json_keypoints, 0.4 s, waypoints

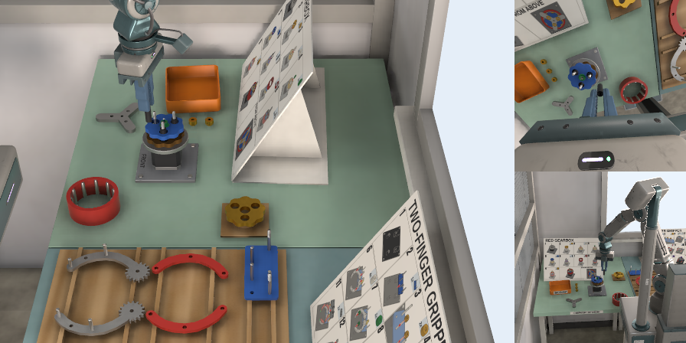R 406 286 179, 1 1 -100, -24 -97 -1, 10. Base. Camera 631 -1023 1104, -1 77 -64, 100 1 0
{"arm": {"points": [405.5, 284.7, 298.9, 410.2, 300.6, 179.1, 402.7, 271.0, 178.8]}, "base": [0.0, 0.0, 0.000]}

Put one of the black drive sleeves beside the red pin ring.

{"arm": {"points": [398.8, 194.0, 218.2, 400.5, 208.5, 98.2, 399.1, 180.3, 98.1]}, "base": [0.0, 0.1, 0.000]}
